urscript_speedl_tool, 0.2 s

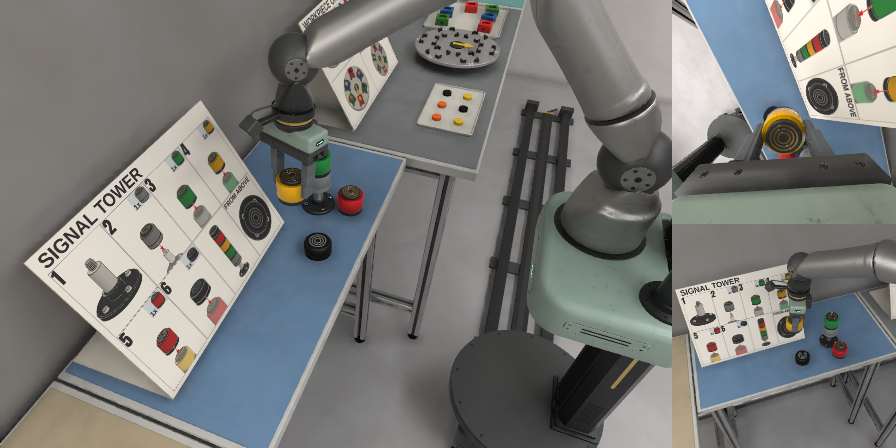R -70 557 669, -6 100 -7, -79 0 62, 55. Camera 736, 1 70 71, 100 -1 0

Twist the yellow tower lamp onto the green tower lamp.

speedl(in_tool([-0.242, 0.097, -0.056, 0.07, 0.01, -0.90]), a=5)
rq_move(142)
